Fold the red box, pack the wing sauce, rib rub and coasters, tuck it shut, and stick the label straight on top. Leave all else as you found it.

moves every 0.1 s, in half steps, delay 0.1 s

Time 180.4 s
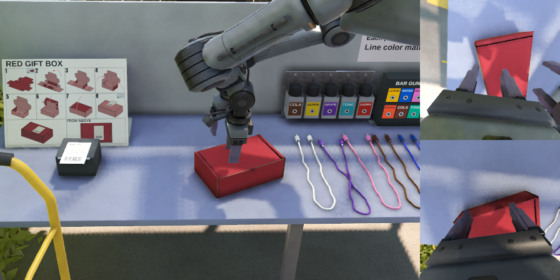C533 R521719594497600502597502525068e601636604 L519714553491598515487484598035e497607479

R520482468492534502460 L434482462521492511500
R522482469492534502460 L433482461520490513500
R525484471493534500460 L435484460520490513500
R523484467492534502461 L434486459520492513500
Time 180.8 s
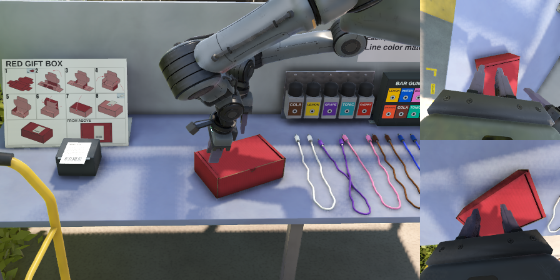C533 R526714587496600497600504499031e609640597 L504710544480594529482467593026e494602460

R523484467492534502500 L432486458520492513500
R523486467492534502500 L433486461520492513500e502474440
R522486469492536502500 L433486461520492513500
R522484469493536500500 L433486461520492513500
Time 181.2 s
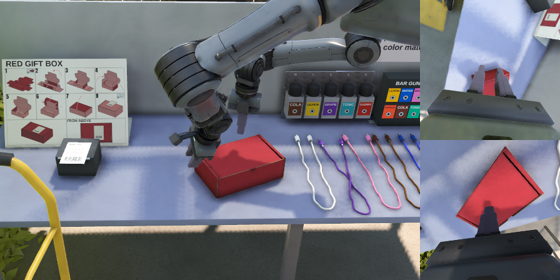C533 R531711579492599492596505472000e618642588 L489707535470586541481452586026e494596446

R523486467494534501500 L434488459520492513500
R523488467493534503500 L432488458521490511500
R524488468492534502500 L434488459521490511500
R523488467492534502500 L432488458520492513500
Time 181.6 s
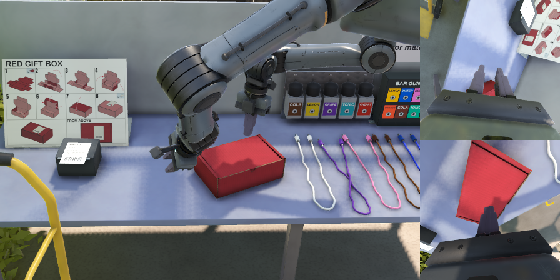C533 R536708572489599489584504447000e627643580 L474704526459575552480437575026e497595436

R521490466492534502500 L434490459520492513500e510500480
R523492467492534502500 L432490458520490513500
R523494467493534503500 L434492459520490513500
R522500469493534503500 L435500457520492513500
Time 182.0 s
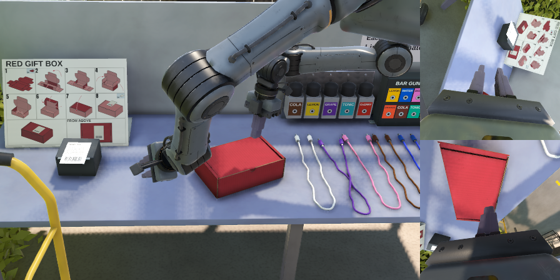C533 R541705565484598487567501426000e637643579 L458701516449562559481425563026e500596432

R521508473492532502500 L440506463519492512500
R512506484494520501500 L464506478512494507500
L490502494
hold
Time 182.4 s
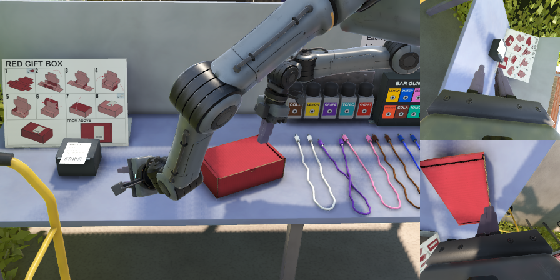C533 R545706560480597486552499415000e642642581 L449702510442552563484417554026e502600433

hold
B501499500
B505493497
B512481493
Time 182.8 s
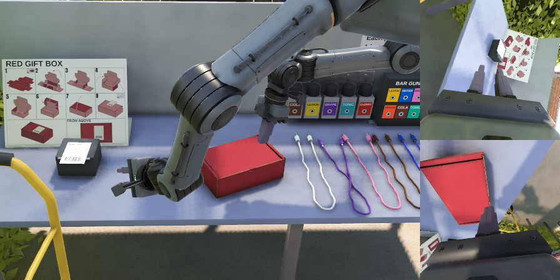C533 R545706560480597486552499415000e642642582 L448702510442552563484417554026e502600435

B519468489
B525459486
B528454484
B528454484
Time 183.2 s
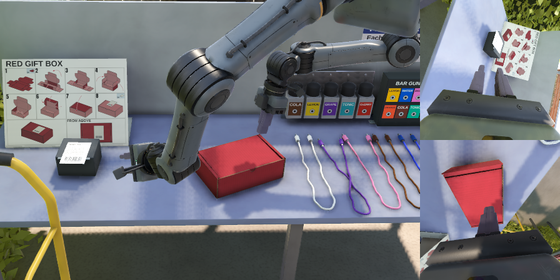C533 R546706580480597487549499413000e644642600 L448702534445552565486417554026e498600459

B525459486
B519468489
B512480493
B505493497
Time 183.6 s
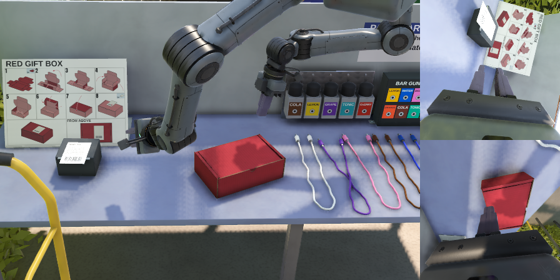C533 R548706603479597488546499411000e646642616 L448702560447552567488417555026e495600480

hold
hold
R500500500
hold
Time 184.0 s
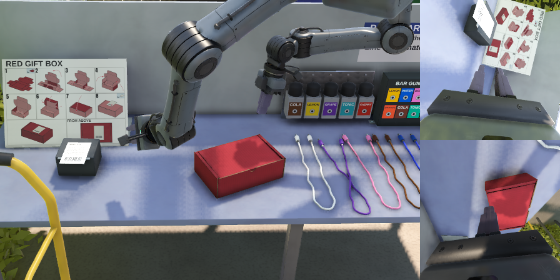C533 R548706603479597488545499411000e646642616 L448702560447552567488417555026e495600480

hold
hold
hold
R500498500e500508493 L500498500e499500494
Re501516487 Le496502491
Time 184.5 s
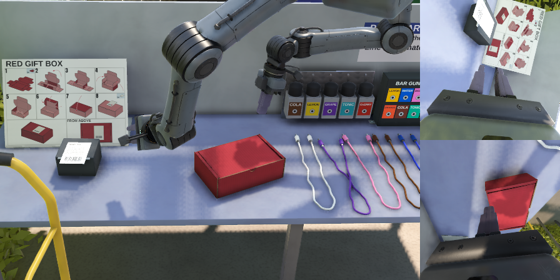C533 R548706603479597488545499411000e646643615 L448702561447552567488417555026e495600479

Re501522479 Le497504486
Re501526472 Le496506483
Re499532467 Le495508481
Re498536461 Le496510479
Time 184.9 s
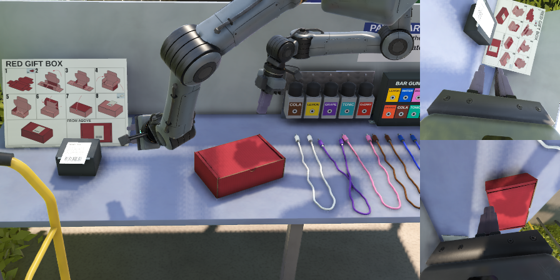C533 R548706603479597488545499411000e646648610 L448702561447552567488417555026e494601476

Re496536457 Le498510477
Re492536455 Le499512478
Re491534454 Le499512478
Re491532457 Le501512479
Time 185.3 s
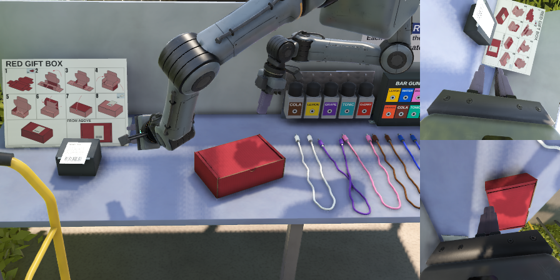C533 R547706603479597488545499411000e645656600 L448702561447552567488417555026e493604471

Re491528461 Le502512482
Re491524469 Le502512485
R500502500e491520476 L500502500e503510488
Re494516482 Le501508491
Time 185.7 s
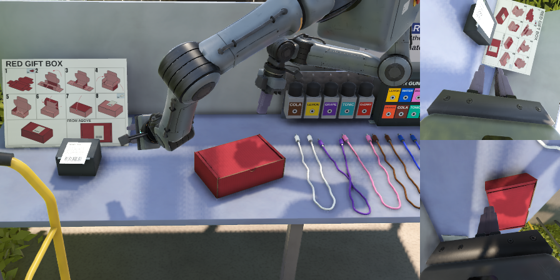C533 R548706603479597488545499411000e643662592 L448702561447552567488417555026e494607468

hold
hold
hold
hold
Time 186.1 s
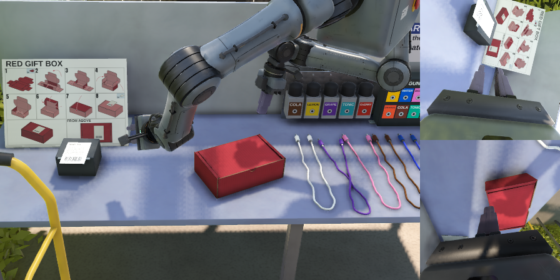C533 R548706603479597488545499411000e643663591 L448702561447552567488417555026e494607467

hold
R498498499503486499500 L474498496505498503500
R498494499507470500500 L447496491513496506500
R497492498509464501500 L436496486515494507500
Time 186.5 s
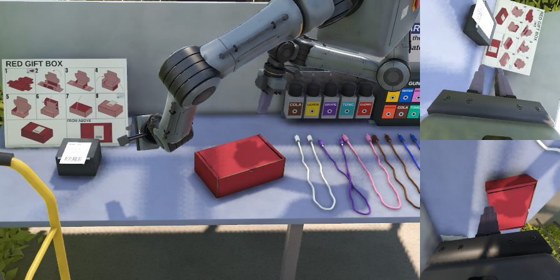C533 R548706603480597488552500415000e641663590 L444702560446549568489415552026e494608468

R500494500507466500500 L438496486514494508500
R499494502507466500500e488502493 L440496487514494508500
R497492501507466500500e495506504 L438496486515494507500
R498492499508466498500e498504508 L439496488515494507500
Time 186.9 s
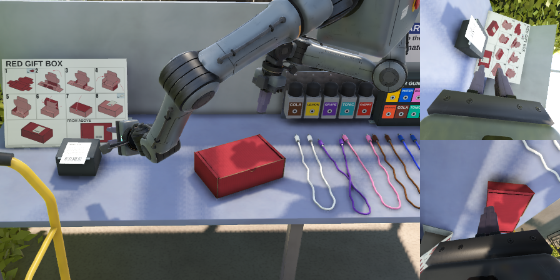C533 R547704603483598489573505432000e639663588 L430701557440538571492410542026e493613472

R498494499510466499500e496502510 L439494488513494506500
R500494500509466501500e496502510 L440494487513494506500
R500494500507464500500 L438496486514492508500
R498492499507464500500 L438498486514492508500
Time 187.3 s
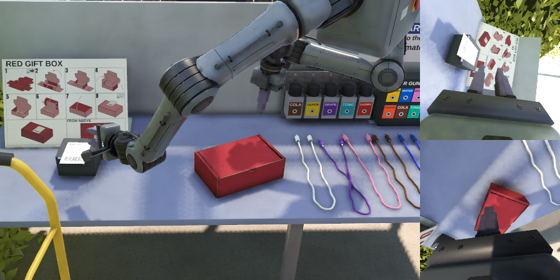C533 R547703603486599491588508454000e637663589 L416700554436528571495405532026e494620478

R497492501507466500500e493504507 L438496486515494507500
R497494501507466500500e499506516 L438494486515494507500
R499494502507468500500 L445496487512494507500
R500496500504482500500 L468498492507496504500
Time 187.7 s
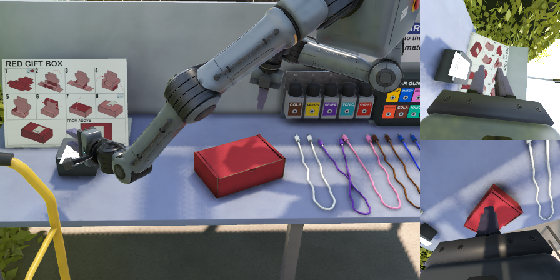C533 R546701603489599494597510480000e636664591 L402699551431516571499402521026e496631489

L489500495
hold
R500500500500500500500 L500500500
hold
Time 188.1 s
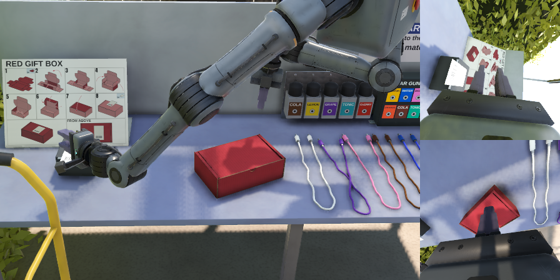C533 R546701602489599494598510485000e636664591 L400699550430514570500402519026e497633491

R500510500e498510499 L500510500e500510504
R498526499e498526499 L500526500e500526504
R500540500e499538502 L500542500e502542504
R500548500e501542506 L500550500e505552510
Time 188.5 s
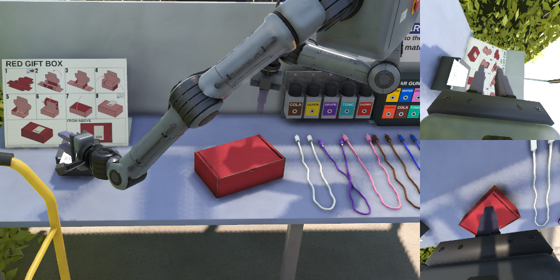C533 R546705603489599494598510485000e636669591 L400703551430514570500402519026e497638492

R500550500e503542507 L500550500e506552513
R500542500e501540503 L499542502e502544504
R500534500e499538497 L498534499e497534493
R500524500e495536490 L499524497e490520482
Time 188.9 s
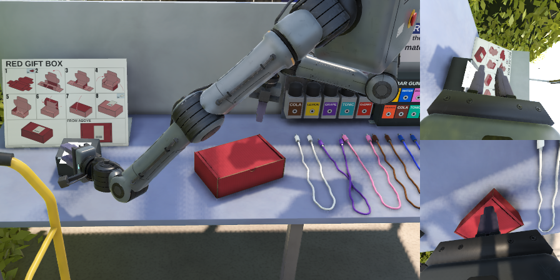C533 R546715603489599494598510485000e636678592 L400713551430514570500402519026e497648493

hold
hold
hold
hold
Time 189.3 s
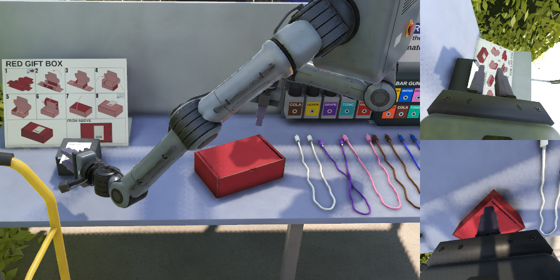C533 R546717602489599494598510485000e636680591 L399715550430514570500402519026e496649491

L502502501
L499506502
L499522506
L499536513501500503500e535560569
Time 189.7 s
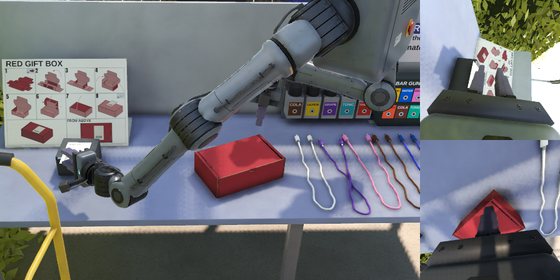C533 R546717602489599494598510485000e636680591 L399716551430514570500402519026e498652494

L499542516e545568598
L503546514498498499500
L502542515
L497528520
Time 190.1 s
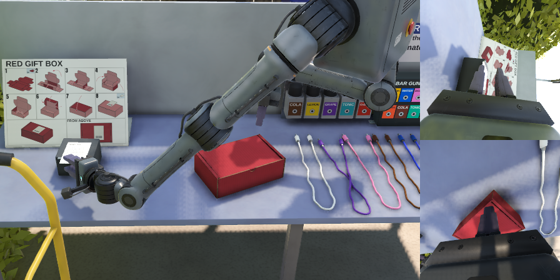C533 R547717603489599495598510485000e636680591 L400726554430514570500402520026e505662512

L497516524
L498508527
L498506527
L498506522
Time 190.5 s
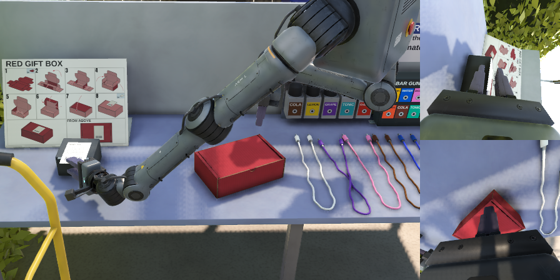C533 R546717603489599494598510485000e636680591 L400729560430514570500402519026e504661517

L499502513
hold
hold
hold
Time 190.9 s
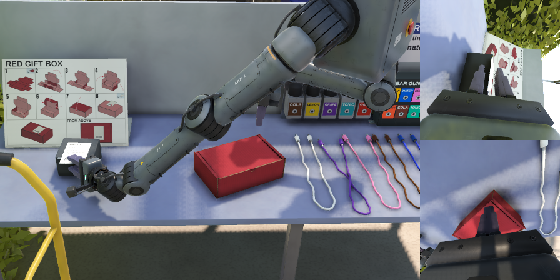C533 R546717603489599494598510485000e636680591 L400730562430514570500402520026e504661518

hold
L498500499
hold
hold
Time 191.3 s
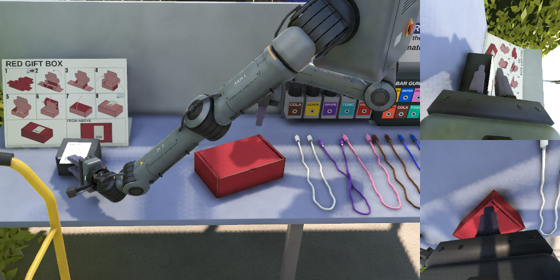C533 R546717603489599494598510485000e636680591 L400730562430514570500402520026e504660518

hold
L501500498500500500474
hold
hold
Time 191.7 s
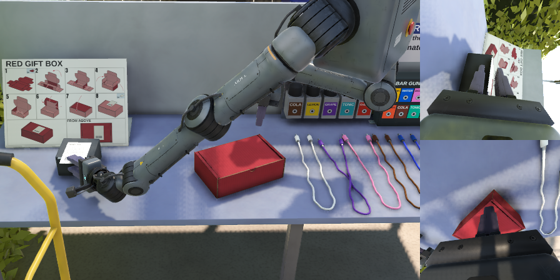C533 R546717603489599494598510485000e636680591 L400729562430514570500402520026e504660518

hold
hold
hold
hold
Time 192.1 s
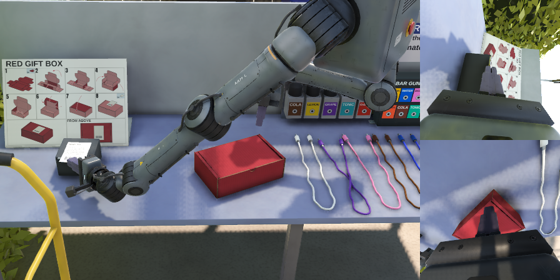C533 R546717602489599494598510485000e636680591 L399728562430512571501402518000e504660517

L501512498497498498500
hold
hold
hold
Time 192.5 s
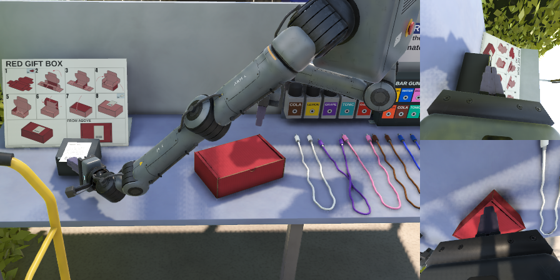C533 R546717603489599494598510485000e636680591 L399728562430512571500401517000e504660517

hold
L499510497
L499506494e504506479
L501502491
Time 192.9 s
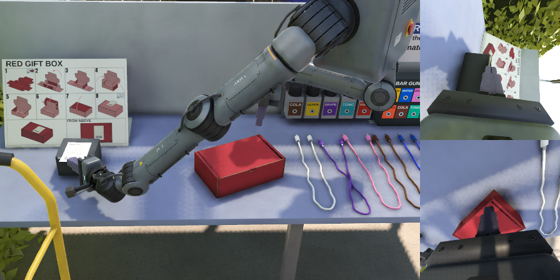C533 R546717603489599494598510485000e636680591 L399728562430512571500401517000e504661515

L501498487
L500490481
L501476479
L500466477
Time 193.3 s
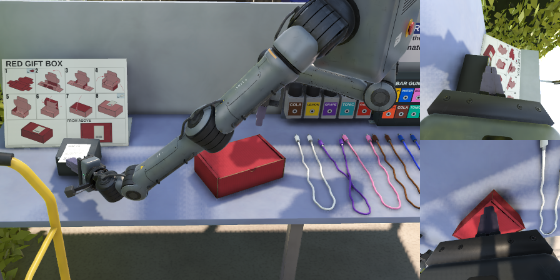C533 R546717603489599494598510485000e636680591 L399725558430514570500402519000e505661502

L500462474
L501460475
L502452473
L510444476
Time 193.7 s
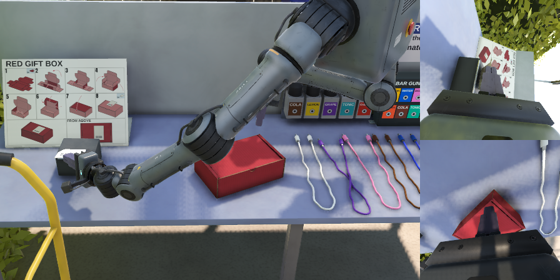C533 R546717603489599494598510485000e636680591 L400716553430514570500402519000e504655485

L535440489500496500500
L565444505502492501500
L588458514502492501500
L597470515502492501500
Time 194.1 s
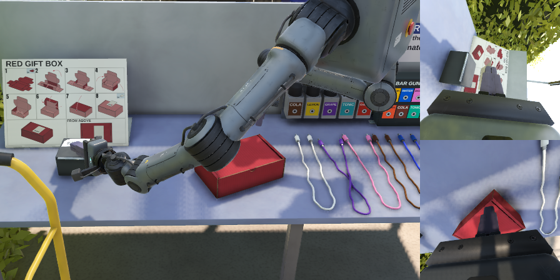C533 R546717603489599494598510485000e636680591 L412704552426514566499402519000e507646467

L598476513502492501500
L599482514502492501500
L599488514502492501500
L599492514502492501500
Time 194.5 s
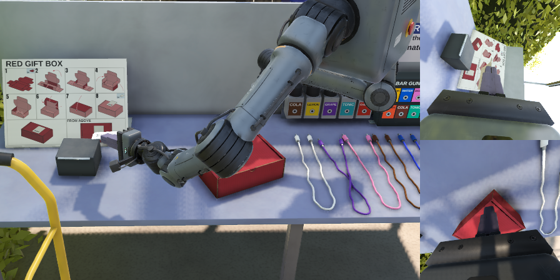C533 R546717603489599494598510485000e636680591 L435700554422513561498402519000e513644459

L599492514502492501500
L599494514500490500500
L599496514500490500500
L599498514502492501500
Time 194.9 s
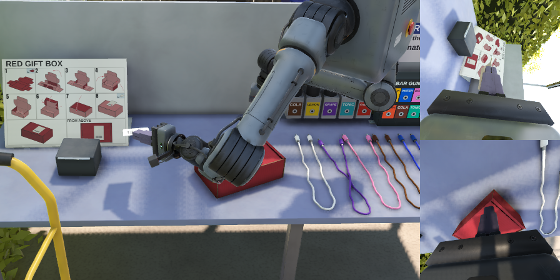C533 R546717603489599494598510485000e636680591 L457699557418514555496402519000e520648457

L599500511502492501500
L599502511502490501500
L600504513502490501500
L601504515502492501500e589554515
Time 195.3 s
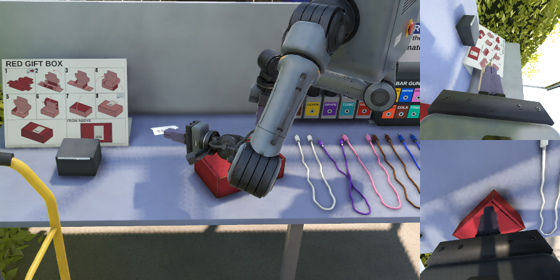C533 R546717603489599494598510485000e636680591 L479699560414513549495402517000e531659460

L599504514500492500500e618552511
L601508511500490500500e633544514
L599510511502490501500e638532519
L599510511502492501500e635520525
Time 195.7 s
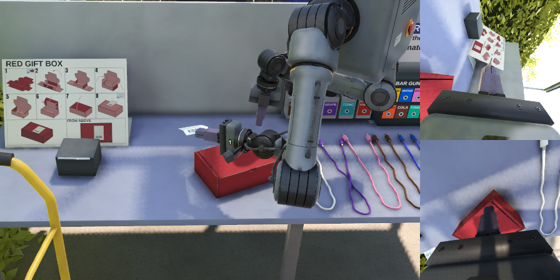C533 R546717603489599494598510485000e636680591 L502700562411513543494402517000e560668463

L599514511500492500500e629508528
L599518511500492500500e613502534
R500500500 L596522512502490501500e608494538
L591530512502490501500e599492545
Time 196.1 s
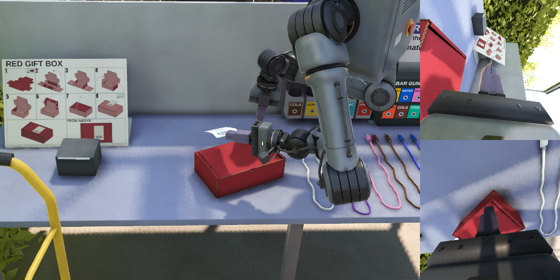C533 R546717603489599494598510485000e636680591 L524704565408513537493402516000e586669470

L584546509500492500500e584492550
L566550508500494500500e574488548
L535530505500496500500e545490530
hold
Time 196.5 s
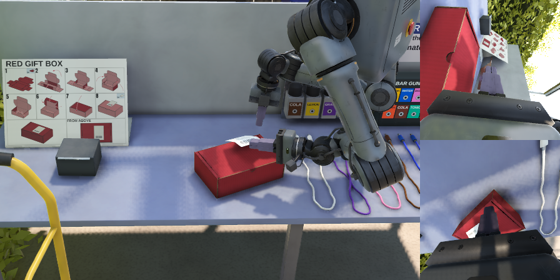C533 R547717603489599494598510485000e636680591 L538713567406512532492402515000e602667480

hold
L498500499
hold
hold
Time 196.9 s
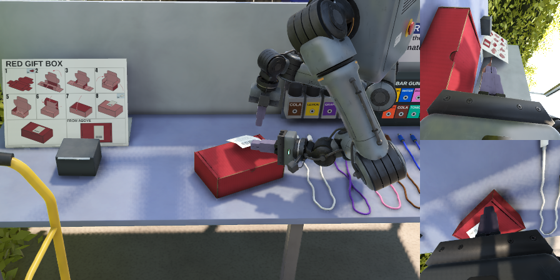C533 R546717603489599494598510485000e636680591 L538713566406512532492402516000e602667480

R488498474501498498500 L500514500497500498500
R475496449503498495500 L501526498495498497500
R467498442503498495500 L500528496495498497500
R466504448503498495500 L500528496492500498500
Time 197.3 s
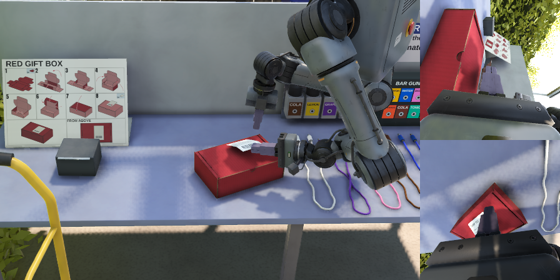C533 R542717594491600496599508487000e631681594 L538717566406515531490402518000e602667481

R465514462502500492500 L502526497492500498500
R462524474502500492500 L502522497493500496500
R460528480503500495500e455502531 L502520497491500495500
R462530481503500495500e457502535 L502518497493500496500
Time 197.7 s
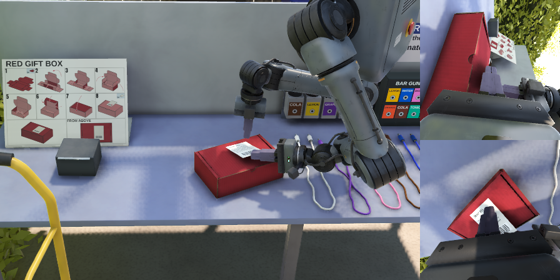C533 R533721587497600499599503487000e620682599 L538723565406519530488404525000e602668483

R473534486501500494500e469500528 L501512498
R485534491500500496500 L500504500498500499500
R495528497
R498520499
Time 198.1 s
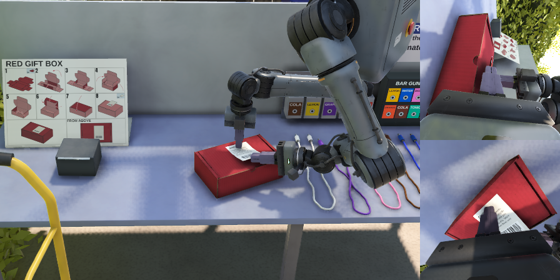C533 R529728585500600500599500487000e615682604 L539724565407521529487404526000e602668483

R500512500 L501500498
hold
L501500498
hold
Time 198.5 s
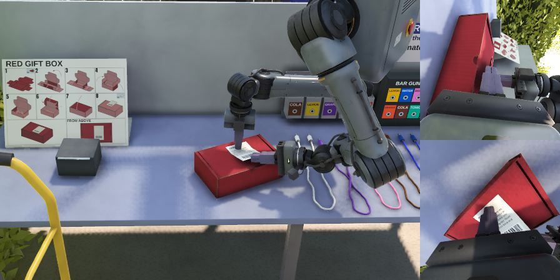C533 R529728585500600500599500487000e615682604 L539724565407521529487404526000e602668483

hold
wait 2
L501500498500500500512
hold
hold
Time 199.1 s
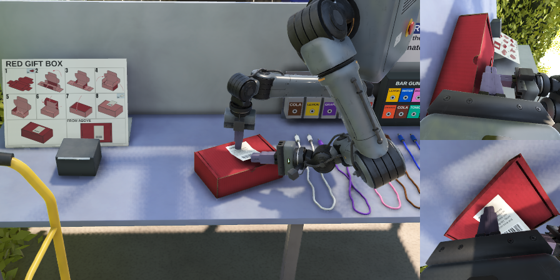C533 R529728585500600500599500487000e615682604 L539724565407521529487404526000e602668483

hold
hold
hold
hold
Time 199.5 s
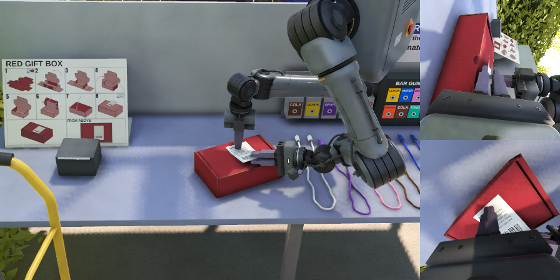C533 R529728585500600500599500487000e615682604 L539724565407521529487404526012e602668483

hold
L503498495
L507494485
L509492477
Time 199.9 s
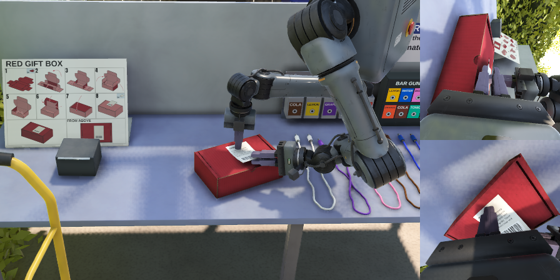C533 R529728585500600500599500487000e615682604 L539724564407521529487404526012e603667482

L510490476
R504510498 L513488475
R504504493 L516486470
R506500490 L517484466
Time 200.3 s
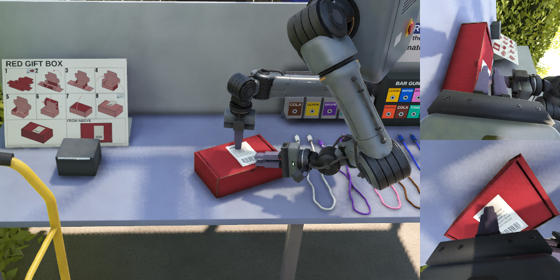C533 R529728585500600501599500487000e615682604 L542722559407521529487404526012e604664476

R507496488 L520484463
R512492481 L514486473
R518494467 L506492490
R519506465 L501498498
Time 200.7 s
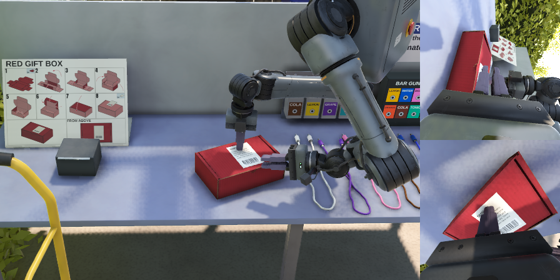C533 R531727581500600500599500487000e617682603 L545718552407521529487404526012e605660471

R513516480
R504516493
R502512497
hold
